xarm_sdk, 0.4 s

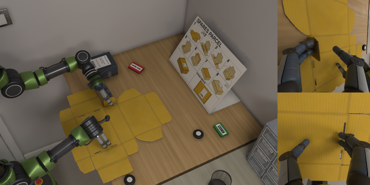R 533 -47 781, 28 0 -96, 13 -99 3, 77, tips 0 -48 146, 12 46 147, -12 47 147. L 634 103 833, 33 -47 -82, -17 -88 44, 48, tips 0 33 146, 12 -32 147, -12 -32 146. Base. Camera 356 -853 2121, 26 57 -78, 91 -41 0
right.set_servo_cartesian([532.6, -47.3, 781.4, 177.9, -15.9, 8.2])
right.set_gripper_position(520)
right.move_thumb(0.0, -47.6, 145.6)
right.move_index(11.5, 46.1, 146.9)
right.move_middle(-11.5, 47.0, 146.6)
left.set_servo_cartesian([634.3, 103.5, 832.8, 151.7, -22.0, 0.4])
left.set_gripper_position(320)
left.move_thumb(0.0, 32.8, 145.5)
left.move_index(11.5, -31.7, 146.6)
left.move_middle(-11.5, -31.9, 146.4)
base.move(0.0, 0.0, 0.0)

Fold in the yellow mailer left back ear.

right.set_servo_cartesian([532.6, -47.9, 766.9, 177.9, -15.9, 8.2])
right.set_gripper_position(507)
right.move_thumb(0.0, -47.5, 145.9)
right.move_index(11.5, 46.4, 146.9)
right.move_middle(-11.5, 41.4, 147.9)
left.set_servo_cartesian([636.8, 47.9, 805.5, 156.1, -21.9, 0.8])
left.move_thumb(0.0, 33.0, 145.0)
left.move_index(11.5, -32.0, 146.5)
left.move_middle(-11.5, -31.4, 146.3)
base.move(-0.1, 0.1, 0.0)
